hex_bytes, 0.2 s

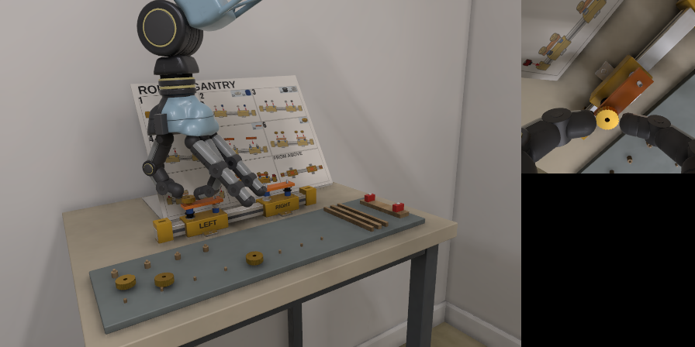R -137 203 635, 1 100 -1, 94 -1 -35, 22, tips 0 -24 158, 30 123 158, 0 22 160, -30 125 157. Camera 272, -1 26 97, 100 5 0

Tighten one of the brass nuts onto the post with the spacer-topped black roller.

8008008007FE8047F3DA7800800800800800800800800800800800800
